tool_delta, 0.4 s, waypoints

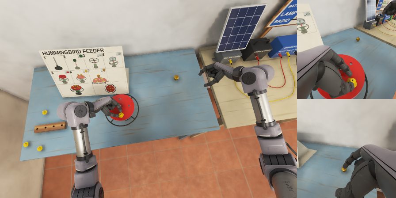R 275 627 349, -60 78 -17, -15 11 98, 32, tips 15 14 125, 23 78 126, 5 44 74, -11 40 66, -27 38 59. L -151 692 199, 55 78 -28, -33 -11 -94, 6, tips 14 -31 124, 21 -58 126, 5 -45 62, -12 -43 56, -28 -40 51. Base. Camera 855, 0 93 36, 100 0 0

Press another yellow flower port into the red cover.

R500500500500500500501t500499500i500500500m500500500r500501500l500500500 L447520443512503485516t501510500i501487500m500500507r500502508l500501504 B500500500
